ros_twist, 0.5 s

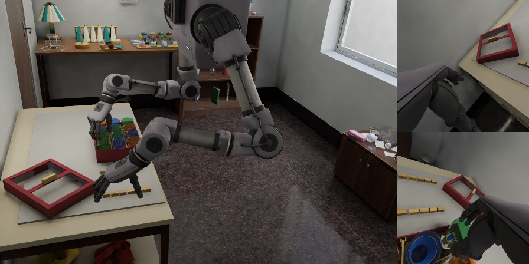R 360 -200 123, -2 1 -100, 70 71 0, 48, tips 15 13 124, 23 77 126, 5 77 125, -12 42 56, -28 39 51. L 349 320 193, 0 0 -100, -96 28 0, 96, tips 15 12 123, 26 -105 124, 5 -106 125, -16 -106 122, -40 -102 103. Base. Camera 434 1232 862, -29 -84 -45, -95 30 6

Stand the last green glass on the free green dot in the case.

right_twist: {linear: {x: -0.001, y: -0.001, z: -0.059}, angular: {x: 0.00, y: 0.00, z: 0.00}}
right_gripper: {position: 0.033}
right_thumb: {thumb_x: 0.000, thumb_y: 0.000, thumb_z: 0.000}
right_index: {index_x: 0.000, index_y: 0.000, index_z: 0.000}
right_middle: {middle_x: 0.000, middle_y: 0.000, middle_z: 0.000}
right_ring: {ring_x: 0.000, ring_y: 0.000, ring_z: 0.000}
right_little: {little_x: 0.000, little_y: 0.000, little_z: 0.000}
left_twist: {linear: {x: 0.000, y: 0.000, z: 0.000}, angular: {x: 0.00, y: 0.00, z: 0.00}}
left_gripper: {position: 0.096}
left_thumb: {thumb_x: 0.000, thumb_y: 0.000, thumb_z: 0.000}
left_index: {index_x: 0.000, index_y: 0.000, index_z: 0.000}
left_middle: {middle_x: 0.000, middle_y: 0.000, middle_z: 0.000}
left_ring: {ring_x: 0.000, ring_y: 0.000, ring_z: 0.000}
left_little: {little_x: 0.000, little_y: 0.000, little_z: 0.000}
cmd_vel: {linear: {x: 0.000, y: 0.000}, angular: {z: 0.000}}
